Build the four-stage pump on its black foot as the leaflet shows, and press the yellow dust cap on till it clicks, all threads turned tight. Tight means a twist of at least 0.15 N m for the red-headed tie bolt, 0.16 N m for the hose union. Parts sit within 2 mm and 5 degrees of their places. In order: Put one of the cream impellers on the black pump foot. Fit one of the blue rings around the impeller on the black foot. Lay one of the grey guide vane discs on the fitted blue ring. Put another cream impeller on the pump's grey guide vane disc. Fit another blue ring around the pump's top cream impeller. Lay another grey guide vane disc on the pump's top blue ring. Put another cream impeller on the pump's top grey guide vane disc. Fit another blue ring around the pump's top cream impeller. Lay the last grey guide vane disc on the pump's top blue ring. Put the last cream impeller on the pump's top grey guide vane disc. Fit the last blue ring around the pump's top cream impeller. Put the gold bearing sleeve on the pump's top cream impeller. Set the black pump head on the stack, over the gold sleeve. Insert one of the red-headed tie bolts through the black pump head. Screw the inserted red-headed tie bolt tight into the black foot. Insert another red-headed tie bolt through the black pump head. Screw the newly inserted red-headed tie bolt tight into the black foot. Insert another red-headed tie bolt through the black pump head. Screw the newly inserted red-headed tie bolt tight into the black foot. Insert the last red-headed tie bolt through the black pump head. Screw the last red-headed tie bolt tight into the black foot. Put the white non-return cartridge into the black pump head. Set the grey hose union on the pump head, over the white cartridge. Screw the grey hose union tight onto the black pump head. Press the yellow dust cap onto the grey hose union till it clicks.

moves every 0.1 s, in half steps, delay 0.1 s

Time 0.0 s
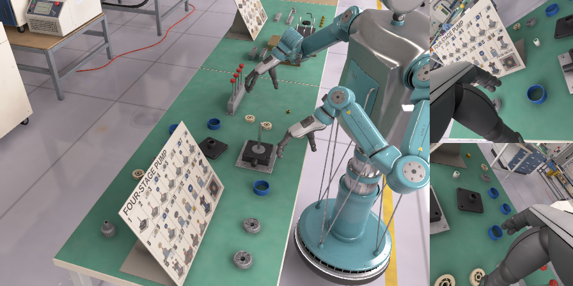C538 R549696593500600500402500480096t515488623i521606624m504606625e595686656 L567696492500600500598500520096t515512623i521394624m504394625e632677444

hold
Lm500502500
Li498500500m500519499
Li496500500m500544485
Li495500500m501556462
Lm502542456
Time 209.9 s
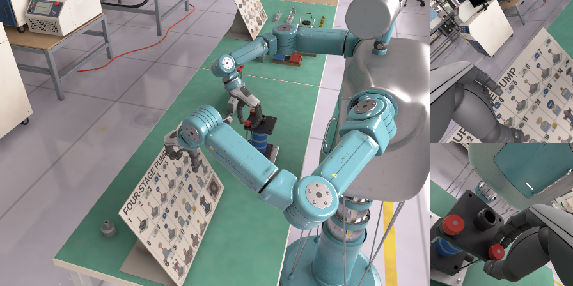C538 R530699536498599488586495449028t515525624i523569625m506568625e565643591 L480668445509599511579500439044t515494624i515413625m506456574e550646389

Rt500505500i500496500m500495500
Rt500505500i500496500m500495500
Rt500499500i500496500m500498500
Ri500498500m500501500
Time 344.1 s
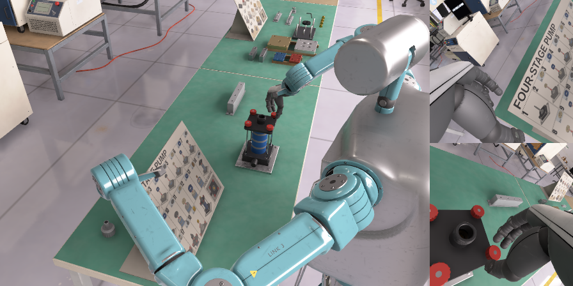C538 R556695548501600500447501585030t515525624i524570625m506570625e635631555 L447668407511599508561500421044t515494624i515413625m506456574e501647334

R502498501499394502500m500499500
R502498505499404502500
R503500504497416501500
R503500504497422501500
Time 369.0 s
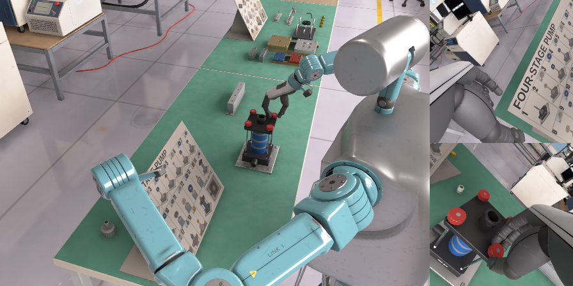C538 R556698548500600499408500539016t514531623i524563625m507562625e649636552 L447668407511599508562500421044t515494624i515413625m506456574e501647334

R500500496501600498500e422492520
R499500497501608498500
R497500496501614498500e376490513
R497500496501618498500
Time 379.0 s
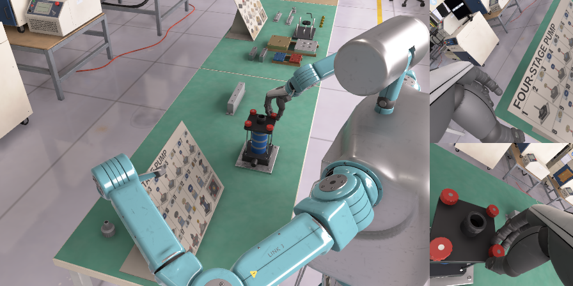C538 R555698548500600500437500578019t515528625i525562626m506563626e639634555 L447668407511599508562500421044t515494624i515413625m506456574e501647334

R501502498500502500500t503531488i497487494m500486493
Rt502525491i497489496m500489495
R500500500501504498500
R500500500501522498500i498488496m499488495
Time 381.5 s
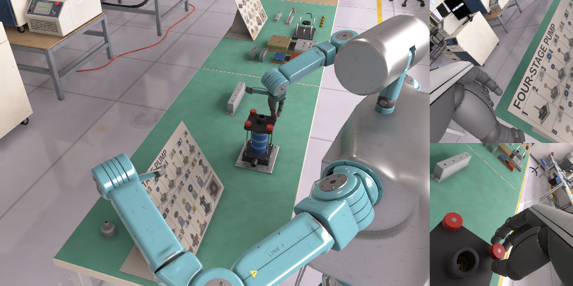C538 R555698548500600500541500591021t507529623i525565625m504567625e609634554 L447668407511599508561500421044t515494624i515413625m506456574e501647334

R501492498t506495501i499507500m502502500e500484500
R498476499t506498501i499502500e496472498
R494458499500498500500e497458496
R471440496500488500500t503500500m501500500e483438489
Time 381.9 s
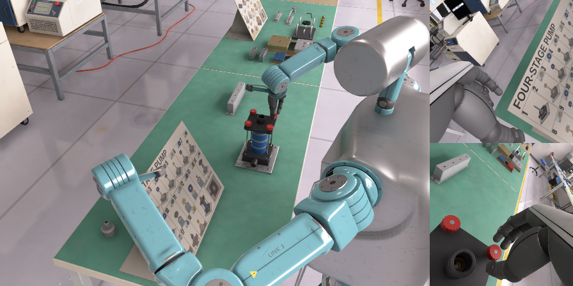C538 R555694548500600500540500592030t513524624i524570625m506569625e608628554 L447668407511599508562500421044t515494624i515413625m506456574e501647334

R442432490500476500500e467432481 Le499500502
R414450483500466500500e448456475
R395474477500460500500e434476470
R386492477500456500500 Le501498498
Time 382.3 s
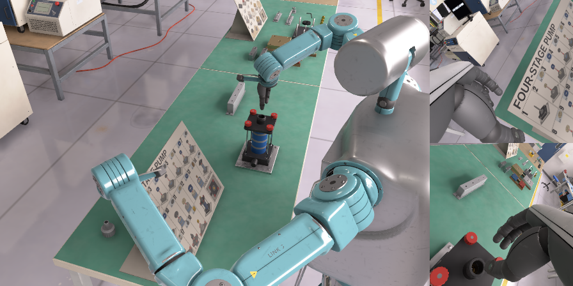C538 R538683544500600500518500598030t515524624i524569625m506569625e598618548 L447668407511599508562500421044t515494624i515413625m506456574e501648334

R385498474500456500500
R387498466500458500500
R391502459499458502500e435520464 Le500502500
R393504449499456502500e441522462 Le500502500
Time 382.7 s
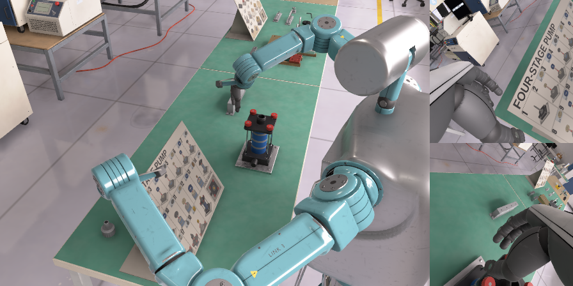C538 R514682537501600500486501599030t515524624i524569625m506569625e583619540 L447668407511599508562500421044t515494624i515413625m506456574e501647334

R402510442501454503500
R415534442501452503500
R432566449499450502500
R455596465499450502500
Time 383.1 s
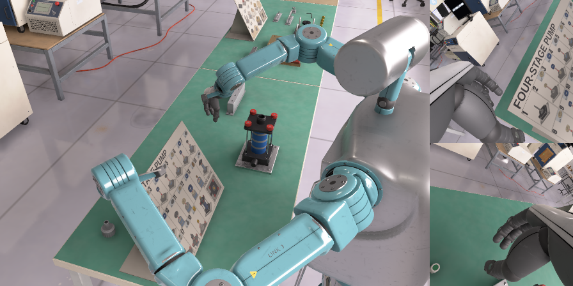C538 R495689526501600500453501588030t515524624i524569625m506569625e572625533 L447668407511599508562500421044t515494624i515413625m506456574e501647334

R474612480499454502500e495556502
R486618488499456502500e500558504
R489616490499458502500e503562504
R493598492499466502500e502558501
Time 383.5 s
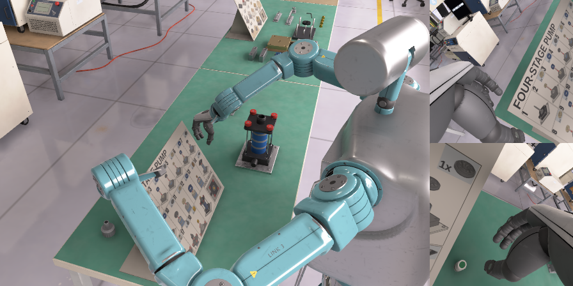C538 R491713522501600500427501568030t515524624i524569625m506569625e571638533 L447668407511599508562500421044t515494624i515413625m506456574e501647334

R497572494499476502500e501540498
R499538497499488502500
R501514498
hold
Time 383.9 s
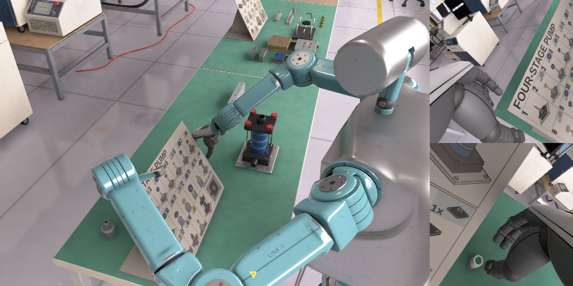C538 R490723521500600500420500560030t515524624i524569625m506569625e571643532 L447668407511599508562500421044t515494624i515413625m506456574e501647334

hold
R500526500
R500550500
R500556500
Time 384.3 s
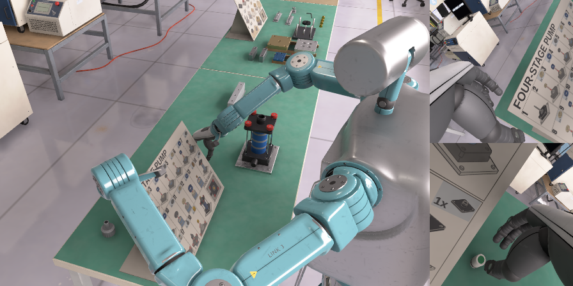C538 R490728521500600500420501560030t515524624i524569625m506569625e571647531 L447668407511599508562500421044t515494624i515413625m506456574e501647334

R500548500
R500540500
R500534500
R500520500
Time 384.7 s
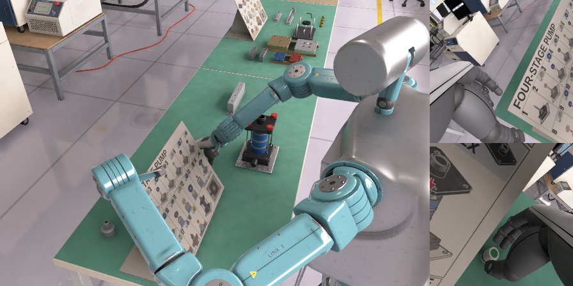C538 R490737521500600500420501560030t515524624i524569625m506569625e570653529 L447668407511599508562500421044t515494624i515413625m506456574e501647334

R500506500
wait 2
Rt500504500i500496500m500495500
hold
Rt500504500i500496500m500495500
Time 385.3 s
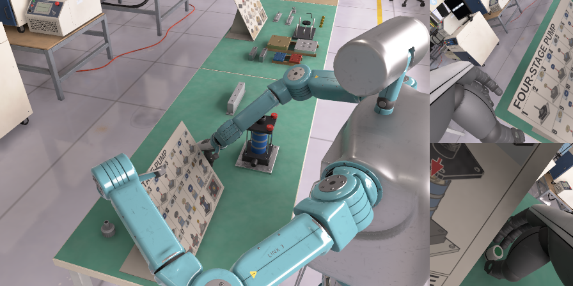C538 R490738521500600500420500560026t515526624i524567625m506567626e570654529 L447668407511599508562500421044t515494624i515413625m506456574e501647334

Rt500504500i500495500m500495500
Rm500495500
Rt500504500i500495500m500495500
Rt500501500i500495500m500499500
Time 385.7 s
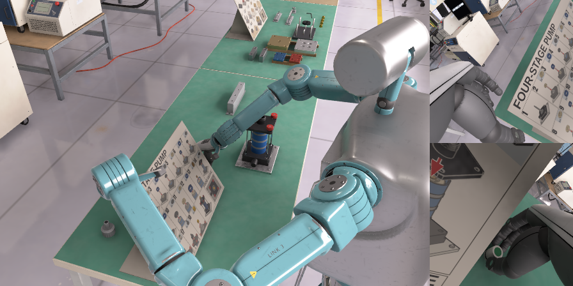C538 R490738521500600500420500560017t515530624i524562625m506561626e570654529 L447668407511599508562500421044t515494624i515413625m506456574e501647334

Rt500499500i500495500
Rt500503499i500499499m500497498
Rt501510498i499498499m500494498
R500498500t501514497i499497499m500494498
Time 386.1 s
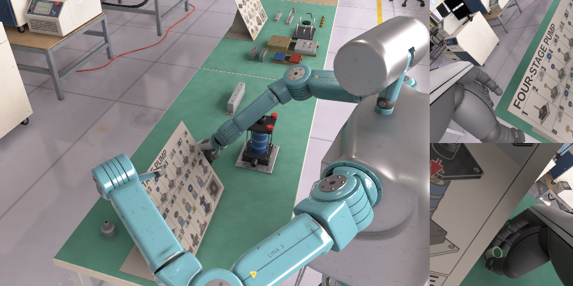C538 R490738521500600500420500560015t515529624i524559625m506560625e570654529 L447668407511599508562500421044t515494624i515413625m506456574e501647334

R500494500t501512497i499496499
R500482500i499494498m499493497e500482504
R500468500t500511497e503472508
R504444502500496500500e508460520
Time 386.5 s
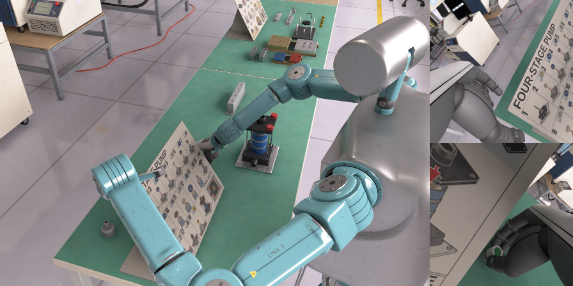C538 R490735521500600500420500560013t516531624i524560625m506560626e570650530 L447668407511599508562500421044t515494624i515413625m506456574e501647334

R512424504500494500500t500512496e517448532
R522402509500490500500t501513496i499494498m500493497e532432542
R532388512498486499500t501515496i499493498m500492497e546422546
R537382515498484499500t501515495e555424546
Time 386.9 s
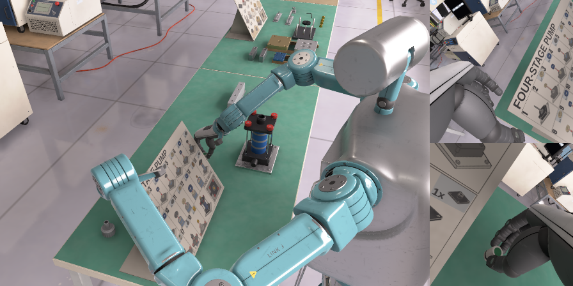C538 R493717522500600500417500555013t516532624i524559625m506560625e577637538 L447668407511599508561500421044t515494624i515413625m506456574e501647334

R539384516501484498500m500491496e558426539
R539384516501484498500e560428531
R544386516498484499500
R559404521498484499500
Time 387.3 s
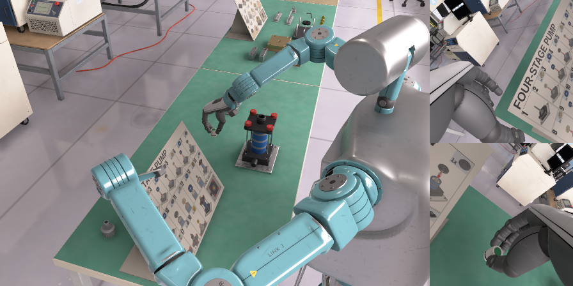C538 R502692526499600500411499545012t516532624i524559625m507559625e590622546 L447668407511599508561500421044t515494624i515413625m506456574e501646334

R578430532499482497500
R597462539501482498500
R610492544501484498500
R615516544498484499500
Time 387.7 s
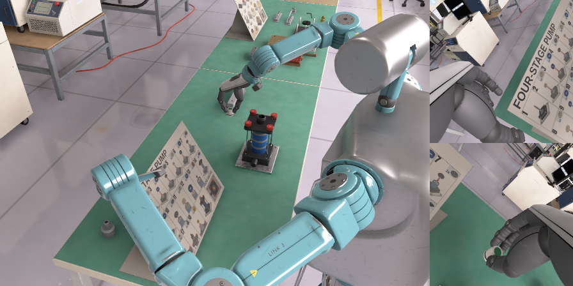C538 R520680533500600500406499533012t516532624i524559625m507559625e614620553 L447668407511599508561500421044t515494624i515413625m506456574e501646334

R609530541498484499500
R588530534499486497500
R561524525499490497500
R532514512
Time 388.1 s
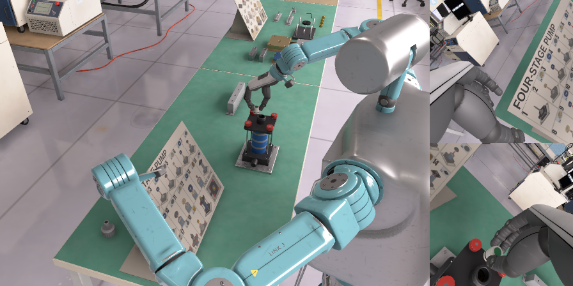C538 R541685540500600500403500523012t516532624i524559625m507559625e636627555 L447668407511599508561500421044t515494624i515413625m506456574e501646334

R512506504
hold
hold
hold
hold
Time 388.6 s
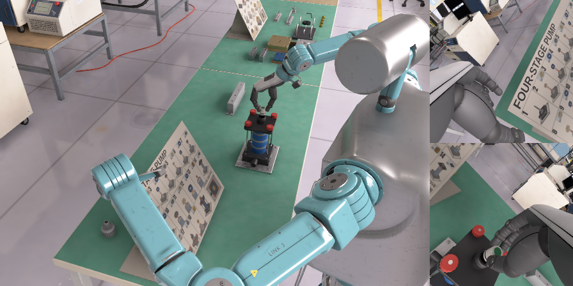C538 R543686542500600500402501522012t516532624i524559625m507559625e637627554 L447668407511599508562500421044t515494624i515413625m506456574e501646334

hold
R499500502
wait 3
R497506501501500503500
R497512501503500504500
R498520499503500504500
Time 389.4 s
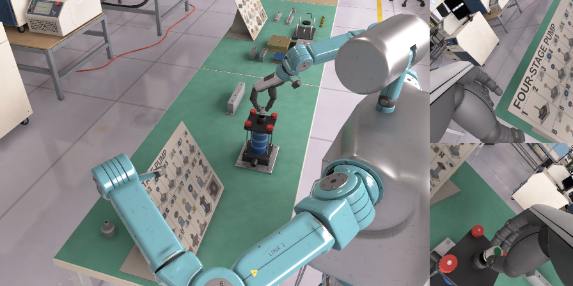C538 R543687542499600500402499522012t516532624i524559625m507559625e637628555 L447668407511599508561500421044t515494624i515413625m506456574e501646334

R500524500
R500520500
R499514502
R500512500e497496501 Le498500499
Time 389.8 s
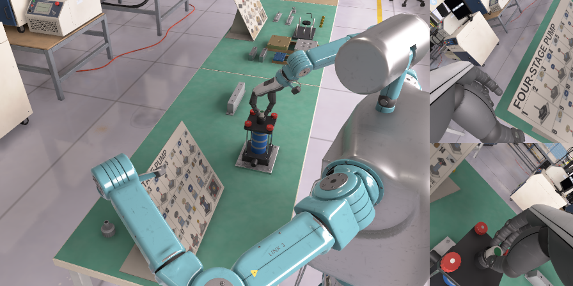C538 R543691542498600501402498522012t516532624i524559625m507559625e637629555 L447668407511599508561500421044t515494624i515413625m506456574e501646334

R500510500
R500504500
hold
R500504500
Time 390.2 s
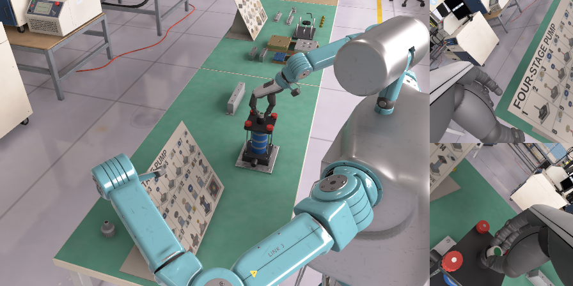C538 R543693542498600501402498522012t516531624i524559625m507559625e636629555 L447668407511599508562500421044t515494624i515413625m506456574e501646334

hold
Rt500512497i499495498m499494498
Rt500504499i500498499m500498499
Rt500499500i500501500m500501500
Rt500499500i500502500m500502500
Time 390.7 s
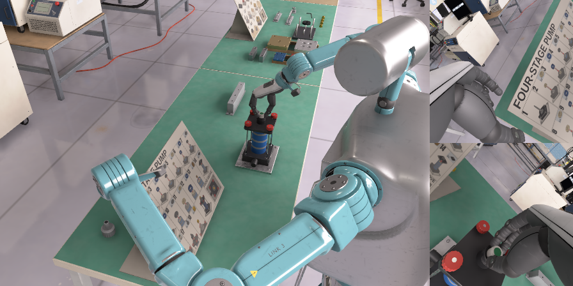C538 R543693542498600501402498522014t516530624i524559625m506559625e636629555 L447668407511599508562500421044t515494624i515413625m506456574e501646334

Rt500499499i500503500m500503500
Rt500499500i500503500m500503501
Rt500495500i500507500m501509501
R500500500t500488500i500512500m500516501
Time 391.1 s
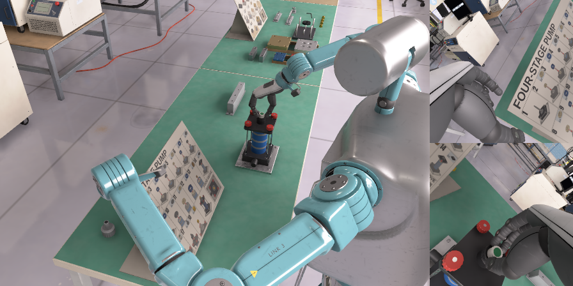C538 R543693542498600501402498522018t516528624i524562625m506560624e636629555 L447668407511599508562500421044t515494624i515413625m506456574e501646334

R500494500t499484500i500516500m500524501
R499476497t499490500m500517500
R493460487m500506500
R477460454500504500500m500498500
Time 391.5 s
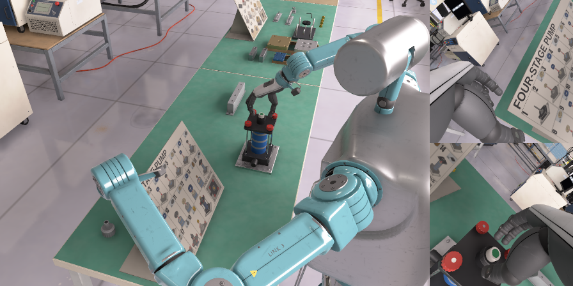C538 R543690541498600501402498522051t515514624i524578625m507583625e636628555 L447668407511599508561500421044t515494624i515413625m506456574e501646334

R458468420500508500500
R449474404498508499500e403458495
R447476398498508499500e392456487
R449476399500510500500
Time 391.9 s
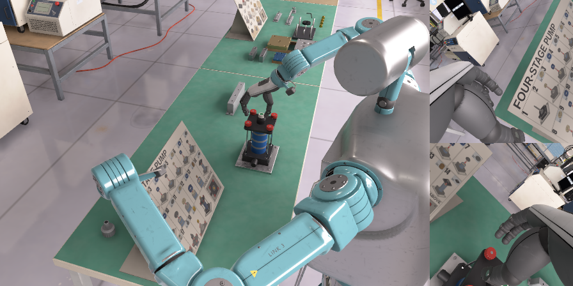C538 R534683524499600501404498527050t515514624i524579625m506580625e618620554 L447668407511599508562500421044t515494624i515413625m506456574e501646334

R449478399500510500500
R447478398498508499500
R447476398498508499500e390466443
R449476399500510500500e395464432
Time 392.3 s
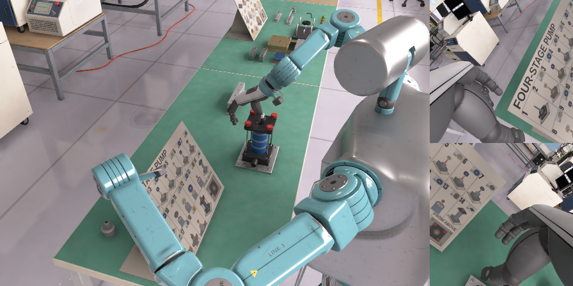C538 R522678502499600500406499534050t515514624i524579625m506580625e593613545 L447668407511599508562500421044t515494624i515413625m506456574e501646334

R449476399500510500500e403474427
R449476399500508500500e411478420
R448478401500508500500e420482416
R448478401500508500500e429486411
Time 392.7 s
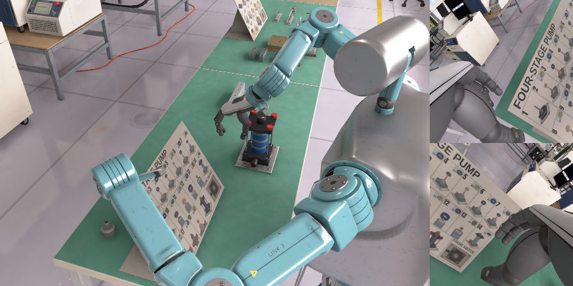C538 R511673481500600501408500540050t515514624i524579625m506580625e573608527 L447668407511599508562500421044t515494624i515413625m506456574e501646334

R451478403498508499500
R460480421497506501500
R470486444499504502500
R486494470
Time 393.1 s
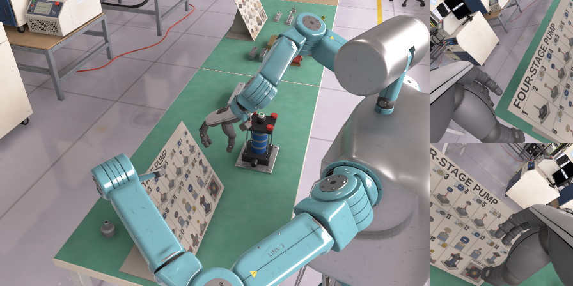C538 R501668462501600500411501545050t515514624i524579625m506580625e562607511 L447668406511599508562500421044t515494624i515413625m506456574e501646334

R496498491
hold
R499500502
hold
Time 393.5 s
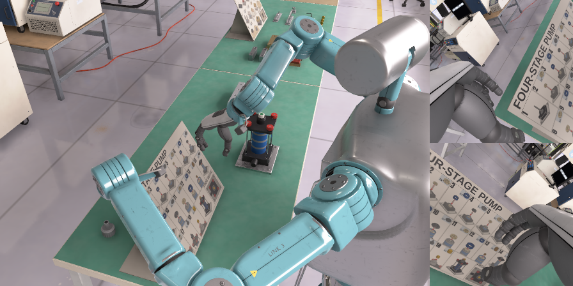C538 R500668460500600500411500546050t515514624i524579625m506580625e562607510 L447668407511599508561500421044t515494624i515413625m506456574e501646334

B495507494
B486520483
B477532472
B472540467
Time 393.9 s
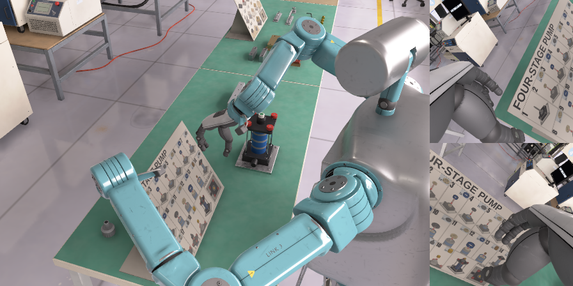C538 R502668457500600499413500549050t515514624i524579625m506580625e567607502 L447668406511599507559499419044t515494624i515413625m506456574e497646330

B471541466
R499502502500502500500 B475536469
B482526477
B491513489
